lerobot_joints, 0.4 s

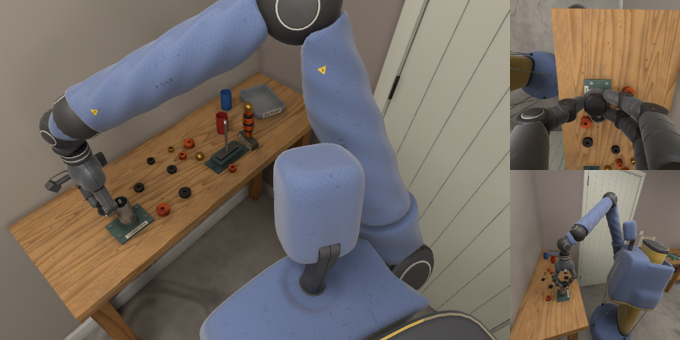R joints 157 -14 -121 101 -21 53 -159, 508 323 155, 1 0 -100, 93 36 1, 27, tips 0 -27 176, 15 22 177, -15 23 177. Torso joints 453. Base. Camera -118 190 881, 60 -28 -75, -41 -91 2
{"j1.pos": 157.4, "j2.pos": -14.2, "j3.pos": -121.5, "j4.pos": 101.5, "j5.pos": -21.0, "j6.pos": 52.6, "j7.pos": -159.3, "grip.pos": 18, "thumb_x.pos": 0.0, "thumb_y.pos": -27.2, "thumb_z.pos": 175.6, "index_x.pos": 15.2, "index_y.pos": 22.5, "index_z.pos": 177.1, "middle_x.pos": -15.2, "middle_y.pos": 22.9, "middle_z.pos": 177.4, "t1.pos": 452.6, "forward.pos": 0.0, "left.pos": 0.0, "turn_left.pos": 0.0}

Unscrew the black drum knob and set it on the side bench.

{"j1.pos": 156.6, "j2.pos": -14.3, "j3.pos": -120.1, "j4.pos": 101.2, "j5.pos": -22.8, "j6.pos": 52.2, "j7.pos": -157.7, "grip.pos": 8, "thumb_x.pos": 0.0, "thumb_y.pos": -5.6, "thumb_z.pos": 168.1, "index_x.pos": 15.2, "index_y.pos": 5.4, "index_z.pos": 171.1, "middle_x.pos": -15.2, "middle_y.pos": 3.8, "middle_z.pos": 170.4, "t1.pos": 452.6, "forward.pos": 0.1, "left.pos": 0.0, "turn_left.pos": 0.0}
